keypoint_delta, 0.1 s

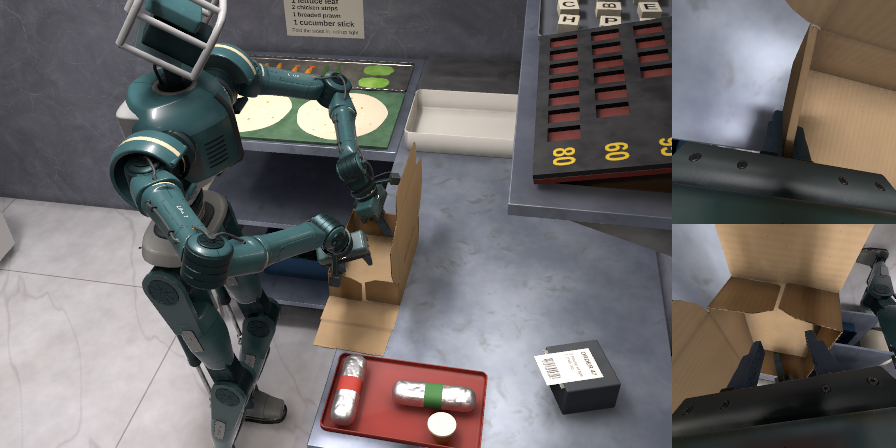R -27 1143 1280, 26 86 45, -96 29 0, 54. L 60 1226 1497, 42 90 -11, -26 0 -97, 6. Base. Camera 2128, -4 62 78, 100 6 0

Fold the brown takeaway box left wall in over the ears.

R460499473511493498517507484 L500514499499500503497500494
